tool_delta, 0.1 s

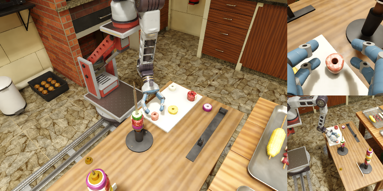R 26 743 698, 17 57 -80, -98 0 -20, 55, tips 19 -35 147, 18 36 147, -18 36 147, -18 -36 147. Base. Camera 826, -3 68 74, 100 4 0

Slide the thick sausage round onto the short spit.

R485499518500500500480t500511500i500488500m500488500r500512500 B500500500
